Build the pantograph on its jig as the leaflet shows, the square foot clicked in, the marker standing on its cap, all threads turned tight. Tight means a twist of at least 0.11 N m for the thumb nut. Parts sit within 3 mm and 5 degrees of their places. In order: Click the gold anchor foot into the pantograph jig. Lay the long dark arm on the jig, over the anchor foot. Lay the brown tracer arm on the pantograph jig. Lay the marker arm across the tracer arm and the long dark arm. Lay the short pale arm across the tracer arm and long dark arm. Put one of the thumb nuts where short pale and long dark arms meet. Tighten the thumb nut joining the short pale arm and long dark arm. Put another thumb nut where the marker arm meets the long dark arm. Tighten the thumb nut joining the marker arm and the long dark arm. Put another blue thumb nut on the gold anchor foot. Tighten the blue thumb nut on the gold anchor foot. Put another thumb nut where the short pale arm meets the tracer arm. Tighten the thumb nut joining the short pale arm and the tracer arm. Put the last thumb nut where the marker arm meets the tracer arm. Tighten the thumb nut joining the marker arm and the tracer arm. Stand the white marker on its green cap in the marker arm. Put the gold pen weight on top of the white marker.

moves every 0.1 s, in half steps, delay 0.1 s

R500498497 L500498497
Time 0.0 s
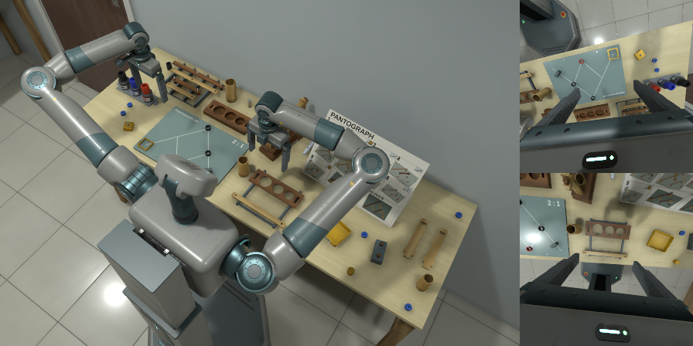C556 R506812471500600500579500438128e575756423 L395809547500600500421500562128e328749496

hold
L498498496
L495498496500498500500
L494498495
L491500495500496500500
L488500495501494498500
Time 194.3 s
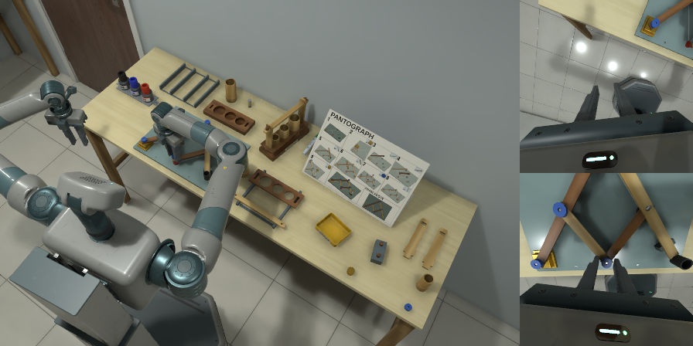C556 R410872516500600500584500447034e476798461 L326836507499600500599501490036e252789472

R500498497502354501500
R501498496500394500500
R503498497500438500500
hold
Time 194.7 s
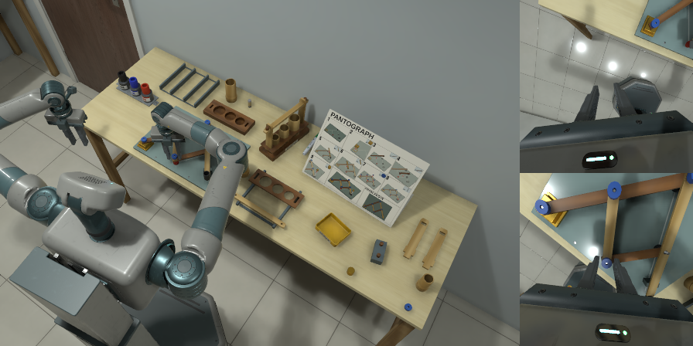C556 R410872516499600500600501508034e476798461 L326836507499600500599501490036e252789472

hold
hold
hold
R500498497500500500478
hold
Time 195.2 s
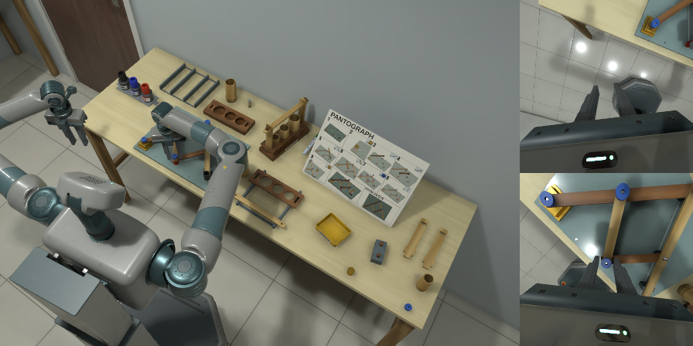C556 R410872516499600500599501512034e476798461 L326836507499600500599501490036e252789472

hold
hold
R500498497500526500500
R500498497500572500500
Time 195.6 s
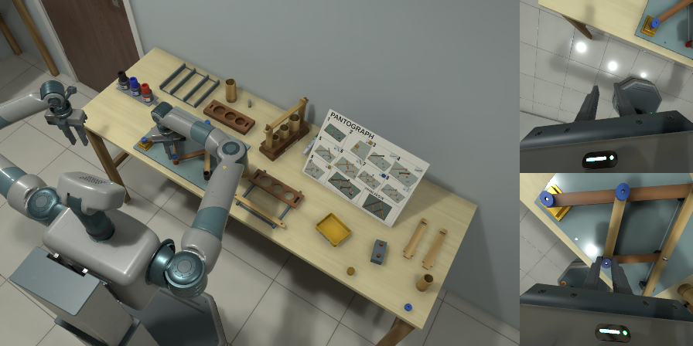C556 R410872516499600499600501510023e476798461 L326836507499600500599501490036e252789472

R500498497500614500500
R500498497500642500500
R500498497500652500500
R500498497500656500500e498514499
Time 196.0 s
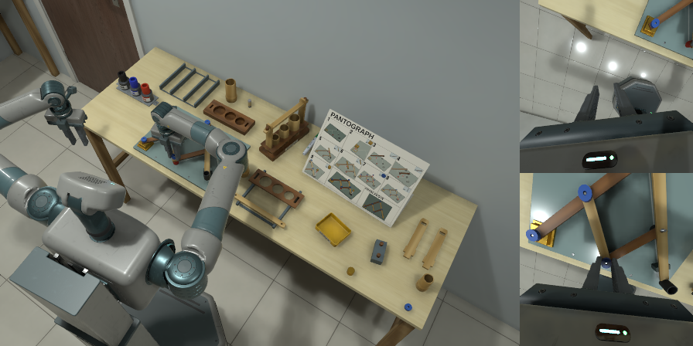C556 R410872516500600500584500446023e476798461 L326836507499600500599501490036e252789472

R500498497500656500500
R500498497500656500500
R500498497500656500500
R500498497500658500500
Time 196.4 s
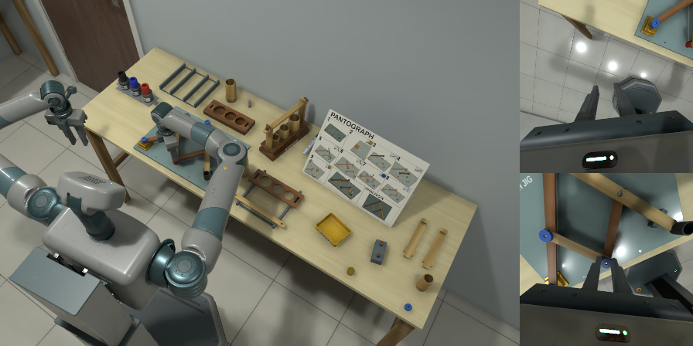C556 R410872516500600500515500401023e476800461 L326836507499600500599501490036e252788472

R500498497502658501500
R501498498502658501500
R501498498500656503500
R500498500500656503500
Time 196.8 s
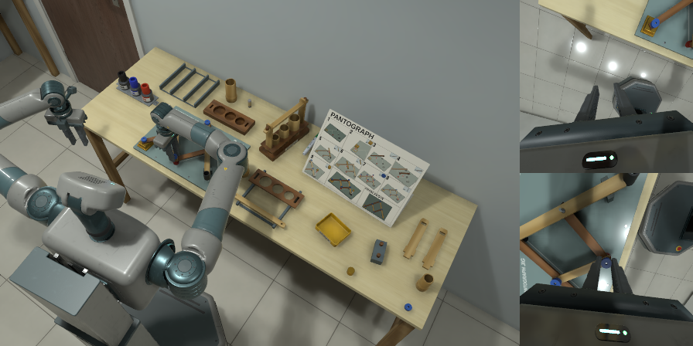C556 R410872516500600500435500424023e476801461 L326836507499600500599501490036e252788471

R500498500499656502500
R501498498500658500500
R500498497500658500500
R500498497500658500500
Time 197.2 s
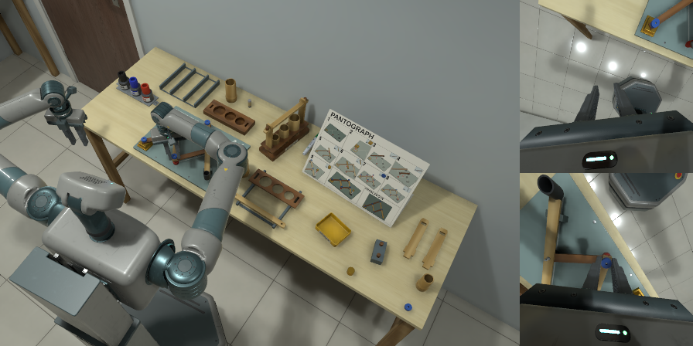C556 R410872516500600500400500499023e476802461 L326836507499600500599501490036e252788472

R500500497500656503500
R500500497500654503500
R501500498500650503500
R501500498499638502500
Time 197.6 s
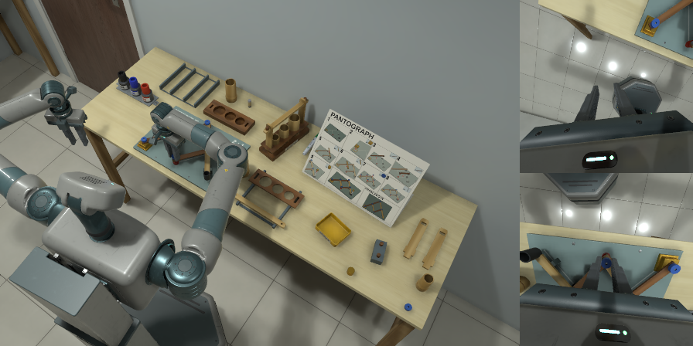C556 R410872516500600500433500574023e476803461 L326836507499600500599501490036e252788472

R501498498499624502500
R501498498500606500500
R501498498500588500500
R501498498500568500500
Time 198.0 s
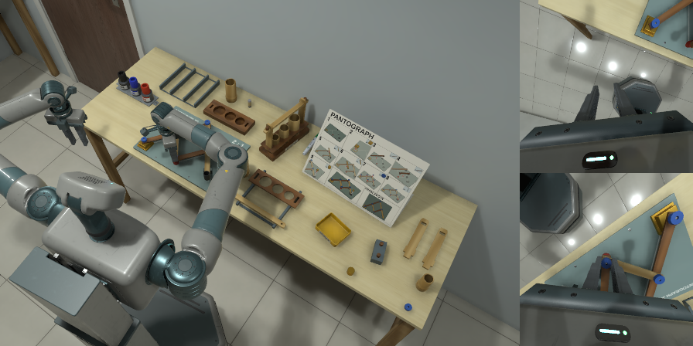C556 R410872516500600500488500599023e476804461 L326836507499600500599501490036e252788472

R501498498500548500500
R501498498500532500500
hold
hold
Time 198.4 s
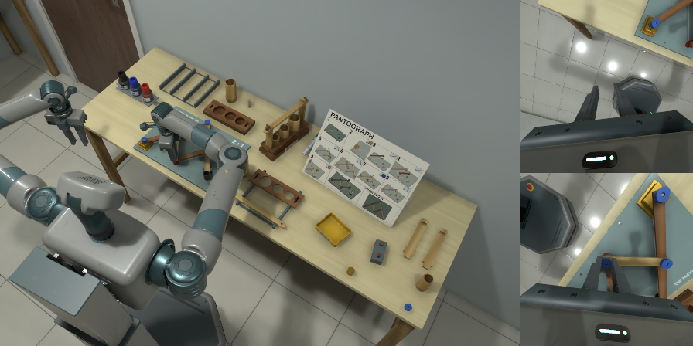C556 R410872516500600500510500600023e475805461 L326836507499600500599501490036e252788472

hold
hold
R501498498502500501513
hold
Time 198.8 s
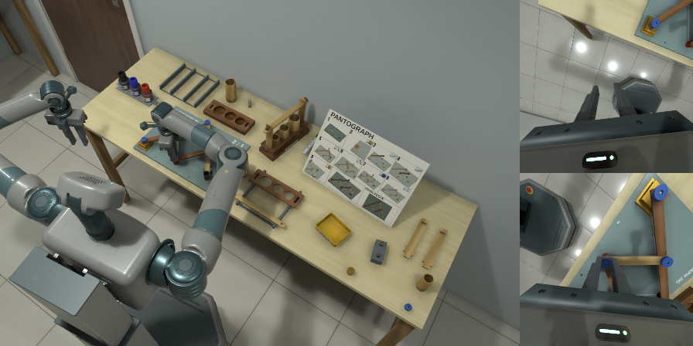C556 R410872516500600500511500599036e475805461 L326836507499600500599501490036e252788472

hold
hold
R501490496
R507460492
R520432483500500500508
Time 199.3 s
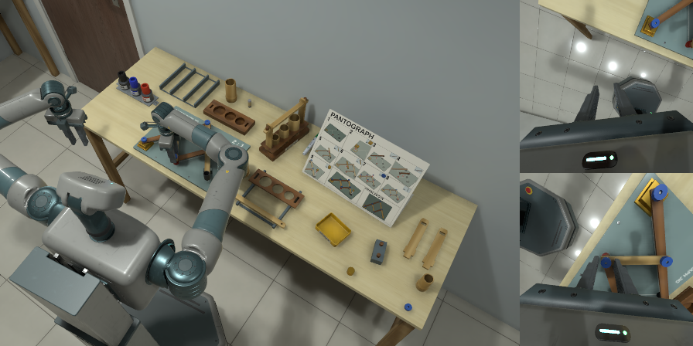C556 R410871516499600500511500599036e476804460 L326836507499600500599501490036e252788472

R558420458
R597428431
R627442409
R642454400
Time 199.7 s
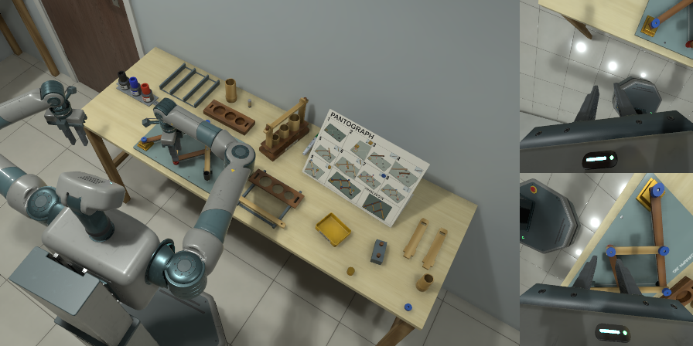C556 R419860510499600501511500599044e491798456 L326836507500600500599500490036e252788472

R644462397e643492423
R644466395e638496413
R644468395
R647470394
